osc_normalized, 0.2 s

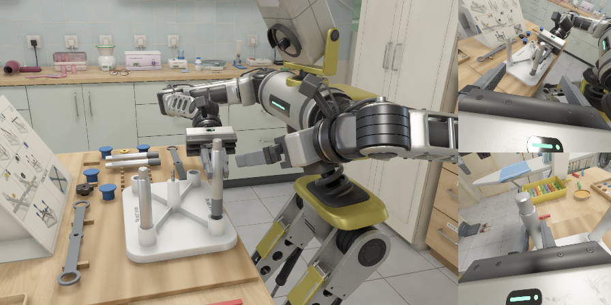R 305 135 182, 9 92 -38, 100 -9 0, 23. L 257 286 276, 37 -83 -41, -91 -41 0, 110. Base. Camera 507 854 507, -28 -89 -35, -96 30 2

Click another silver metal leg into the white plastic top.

[0.004, 0.002, -0.055, 0.000, 0.000, 0.000, 1.00, 0.000, 0.000, 0.000, 0.000, 0.000, 0.000, -1.00, 0.000, 0.000, 0.000]
